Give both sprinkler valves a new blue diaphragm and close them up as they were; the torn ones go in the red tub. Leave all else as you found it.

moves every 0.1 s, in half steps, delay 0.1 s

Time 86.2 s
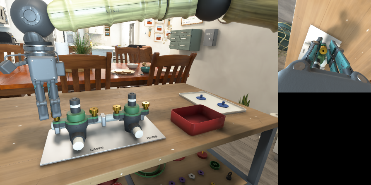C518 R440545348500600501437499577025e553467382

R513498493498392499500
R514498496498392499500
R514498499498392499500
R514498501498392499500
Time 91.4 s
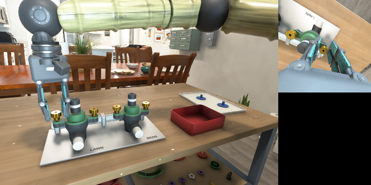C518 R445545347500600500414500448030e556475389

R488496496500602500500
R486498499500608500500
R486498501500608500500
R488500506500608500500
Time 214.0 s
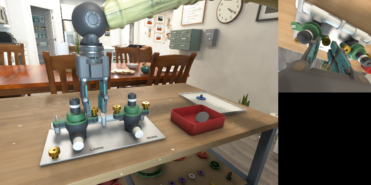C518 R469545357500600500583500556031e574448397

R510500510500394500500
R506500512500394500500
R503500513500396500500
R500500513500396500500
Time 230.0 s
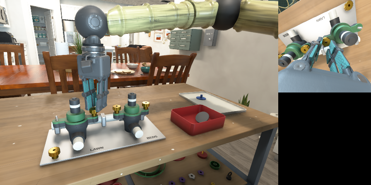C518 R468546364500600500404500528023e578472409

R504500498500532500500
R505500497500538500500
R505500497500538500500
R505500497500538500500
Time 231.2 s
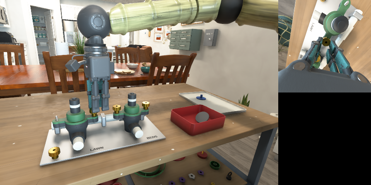C518 R470546362500600500450500586023e578466408

R502500494500536500500
R502500494500536500500
R502500494500538500500
R502500494500538500500
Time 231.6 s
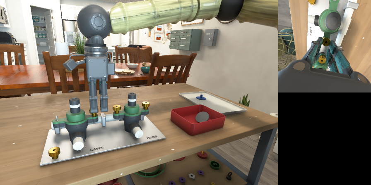C518 R470546361500600500476500597023e578463407

R501500493500538500500
R499500494500538500500
R499500494500536500500
R499500494500536500500
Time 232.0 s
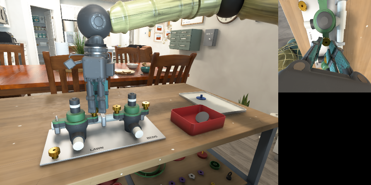C518 R471546360500600500504500600023e578461406

R499500494500538500500
R499500494500538500500
R499500494500538500500
R499500494500538500500
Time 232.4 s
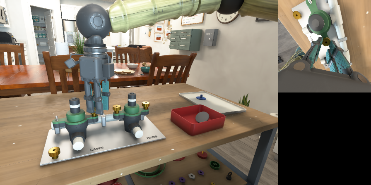C518 R470546359500600500532500595023e577458404

R499500494500536500500
R497500495500536500500
R497500495498536499500
R498500496498530499500
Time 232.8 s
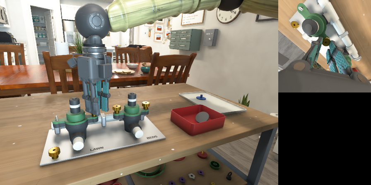C518 R470546358500600500557500583023e576455402

R500500500500494500500
hold
hold
hold
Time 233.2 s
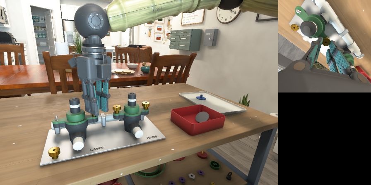C518 R470546358500600500560500580023e576455402

hold
R498500499500510500500
R497500497500520500500
R500500497502518501500
hold
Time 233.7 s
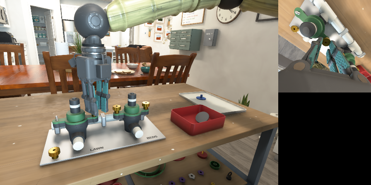C518 R470546358500600500565500576023e576454402

hold
R500500500498502499510
R500500500498502499508
hold
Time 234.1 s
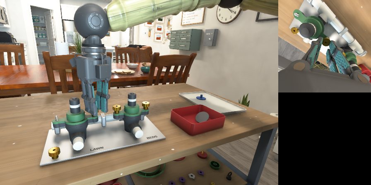C518 R470546357500600500567500574023e576454401

hold
R500496500
R500478500
R498458499500498500507
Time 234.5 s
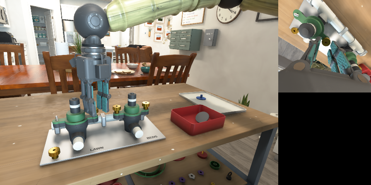C518 R470546357500600500568500573031e576454401

R497434495500494500500
R489422488500488500500
R472440475500472500500
R454470458500454500500
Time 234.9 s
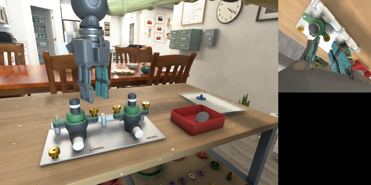C518 R469533356500600500565500576038e577449400

R440504447501442498500
R437526441500436500500
R438536437500432500500
R440540441500432503500
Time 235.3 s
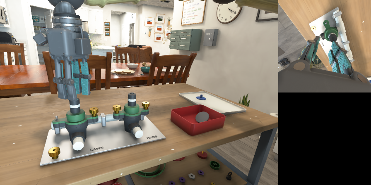C518 R457531346500600500530500596038e566454392

R446554446500440503500
R455570454499450502500
R473584470500468500500
R489590488502486501500
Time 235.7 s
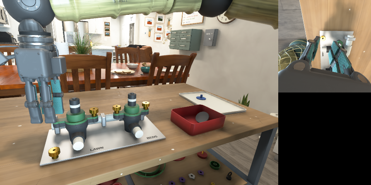C518 R445543335500600500485500599038e554466383

R498574499
R502548501
R503522500
hold
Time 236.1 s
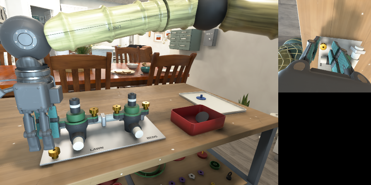C518 R444558333500600500479500598038e550475381

hold
R500500500
hold
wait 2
R500512500
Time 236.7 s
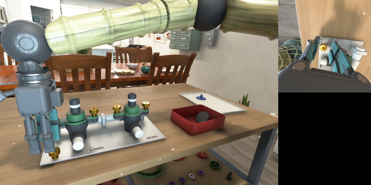C518 R444559333500600500479500598038e550475381

R498524499
R498526499
R500520500
R502512501
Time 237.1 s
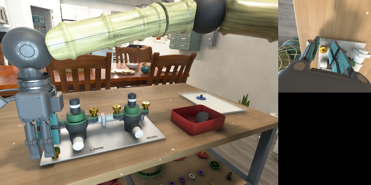C518 R444563333500600500479500598038e550477381

hold
hold
R500498500500500500481
hold
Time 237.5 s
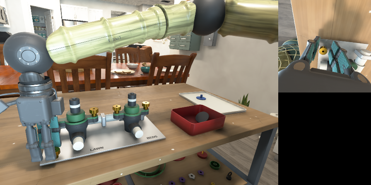C518 R444565333500600500479500598038e550478381

hold
hold
R500500500
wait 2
R500480500
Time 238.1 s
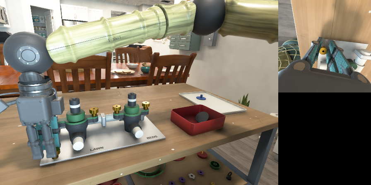C518 R444564333500600500479500598023e550478381

R500458500500496500500
R499436504500478500500
R499426507498458499500
R498434512498434499500
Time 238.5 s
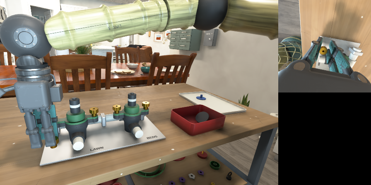C518 R444554334500600500468500595023e551474382

R499452514500412500500
R501468518500402500500
R501474521500400500500
R503476525500400500500
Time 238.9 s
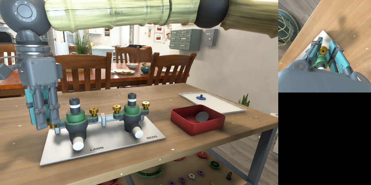C518 R444545337500600500417500556023e553473384

R504476527500400500500
R504476527500402500500
R504478527500404500500
R504484527500412500500
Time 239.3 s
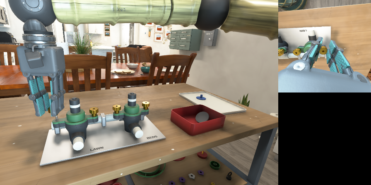C518 R444539343500600500401500486023e555474387

R504490524500426500500
R501504514500454500500
R499514507500478500500
R499520502
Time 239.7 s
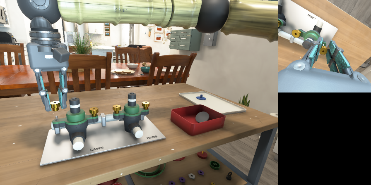C518 R445539347500600499417500444023e557476390

R500516500
R501510498
hold
hold
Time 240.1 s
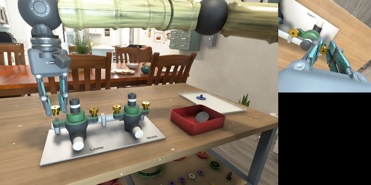C518 R445542347500600500418500443023e557478390

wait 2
R500500500
hold
R500504500
R500508500
R500510500
R500510500
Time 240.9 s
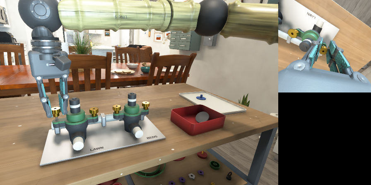C518 R445543347500600500418500443023e556478390

R500510500
R500510500
R500508500
hold
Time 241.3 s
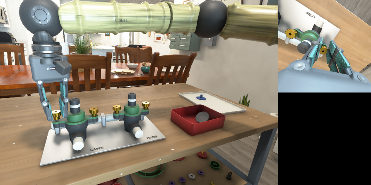C518 R445545347500600500418500443023e556480390

R500502500
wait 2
R494502498500542500500
R491500495500586500500
R487500497500604500500
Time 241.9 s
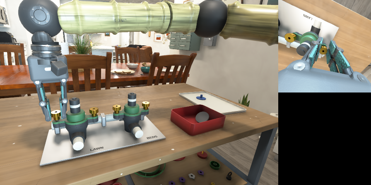C518 R444545347500600500408500461023e556479390

R486500499500608500500
R486500501500608500500
R488500506500608500500
R489502507500610500500
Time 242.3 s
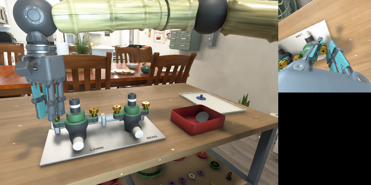C518 R441545347500600499408500539023e554477387

R490502510503608500500
R493502512503608500500
R496500512501608498500
R497500513500608500500
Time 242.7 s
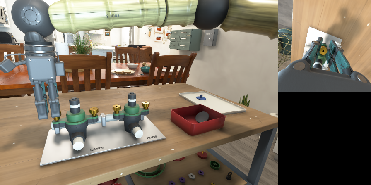C518 R439545349500600500465500594023e553474385

R501500514502608501500
R504500514503608500500
R506502512501606498500
R508500512501606498500
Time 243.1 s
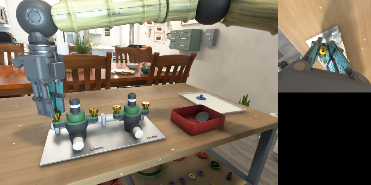C518 R439545352499600500544501590023e554470384

R511500509501604498500e505466494
R512500507501604498500
R512502504501596498510
R509502502501560498508
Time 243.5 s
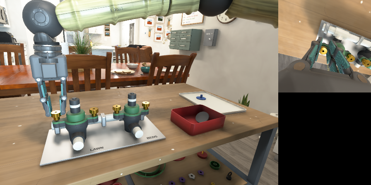C518 R441545354499600499594501534023e555464384

R503500500501514498500
R495498496501458498500
R489496494501416498500e494548511
R488498493500398500500e494590526
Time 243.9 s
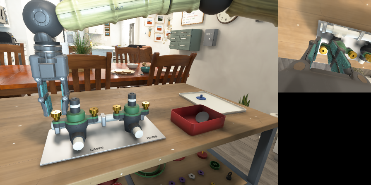C518 R441545354500600500592500538031e555462383

R489500494500396500500e494586521
R492500494500396500500
R494498488500396500500
R497498485499396502500
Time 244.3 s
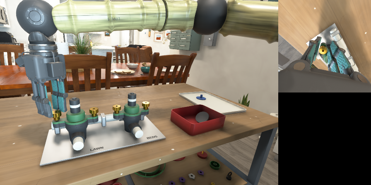C518 R439545352500600500539500592031e554477387

R500500487499396502500
R502500488500396500500
R503498487502396501500
R506498487500392500500
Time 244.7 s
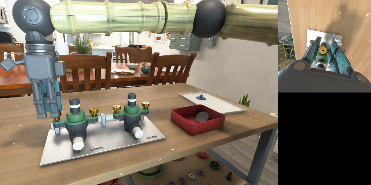C518 R439545349500600500464500593031e553480386

R510498490500392500500
R512500492500392500500
R512500494500392500500
R513500497498394499500
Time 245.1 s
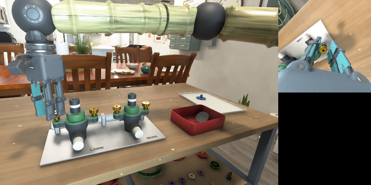C518 R441545347500600500407500538031e554482388

R513500500498396499500
R513502500500398500500
R513502503500402500488
R507500503500432500500
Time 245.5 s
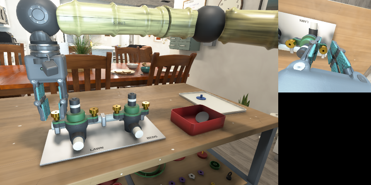C518 R444545347500600500407500462031e555484390

hold
R497500497500530500500
R491500495500578500500
R487500497500600500500
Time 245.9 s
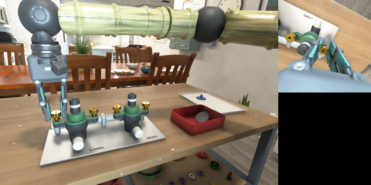C518 R444545347500600500409500459024e556484391

R486500499500604500500e493498489
R486500501500604500500e490502490
R487500503500606500500e496494492
R488500506502608501500e498490493
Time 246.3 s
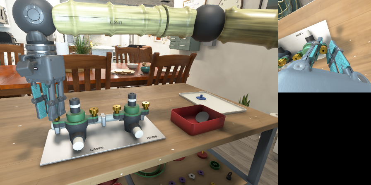C518 R441545347501600499407501536023e554483388

R491500508502608501500
R491500511502610501500
R494500511502606501500e499474494
R496500512502604501500e499470494
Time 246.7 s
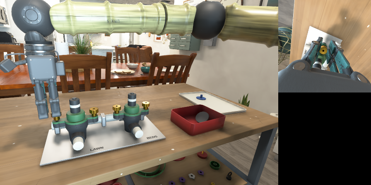C518 R439545349500600499462501592023e553481387

R500500513501604498500e501476496
R501500514501604498500
R503500513503604500500
R507500511503604500500
